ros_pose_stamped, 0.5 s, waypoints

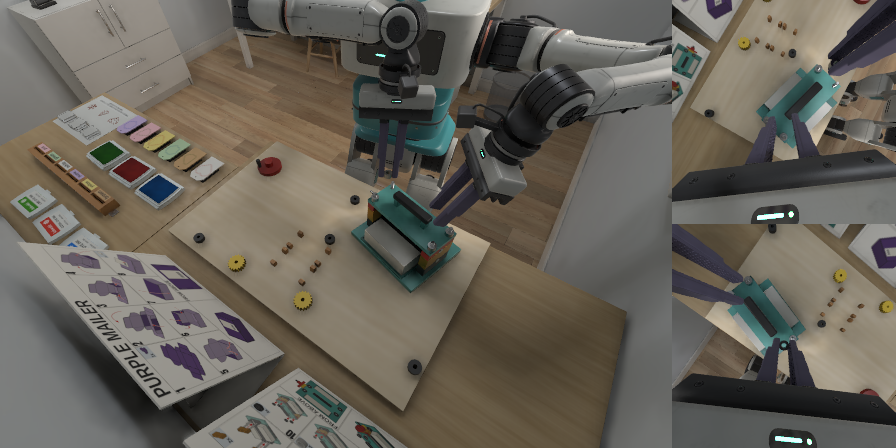R 413 82 220, 20 6 -98, 29 -96 0, 17. L 469 207 203, 11 -33 -94, -90 -43 5, 29. Base. Camera 877 203 681, -52 -29 -81, -42 91 -5
right_pose: {position: {x: 0.4130, y: 0.0825, z: 0.2195}, orientation: {x: -0.983, y: -0.147, z: -0.106, w: 0.014}}
right_gripper: {position: 0.0166}
left_pose: {position: {x: 0.4686, y: 0.2074, z: 0.2030}, orientation: {x: 0.833, y: -0.523, z: 0.138, w: 0.114}}
left_gripper: {position: 0.0294}
base: {forward: 0.0000, left: 0.0000, turn_left: 0.000}

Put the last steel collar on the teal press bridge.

right_pose: {position: {x: 0.3791, y: 0.0877, z: 0.1851}, orientation: {x: -0.983, y: -0.153, z: -0.104, w: 0.013}}
right_gripper: {position: 0.0000}
left_pose: {position: {x: 0.4967, y: 0.1060, z: 0.1872}, orientation: {x: 0.960, y: -0.248, z: 0.070, w: 0.109}}
left_gripper: {position: 0.0426}
